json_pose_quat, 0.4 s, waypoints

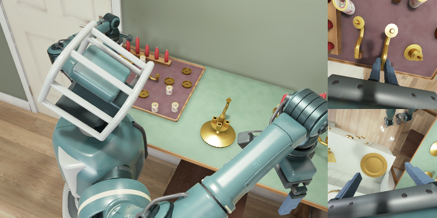R 372 -305 473, 0 0 -100, 0 100 0, 110. L 122 706 69, 0 0 -100, -56 -83 -1, 11. Base. Camera 58 -603 1040, 17 68 -71, 98 -20 4
{"right": {"position": [0.372, -0.305, 0.473], "rotation": [0.000, 0.000, -1.000, 0.000], "gripper": 0.110}, "left": {"position": [0.122, 0.706, 0.069], "rotation": [0.003, -0.955, 0.295, -0.001], "gripper": 0.011}, "base": [0.000, 0.000, 0.000]}

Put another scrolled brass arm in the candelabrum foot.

{"left": {"position": [0.147, 0.671, 0.104], "rotation": [0.004, -0.925, 0.381, -0.002], "gripper": 0.000}}
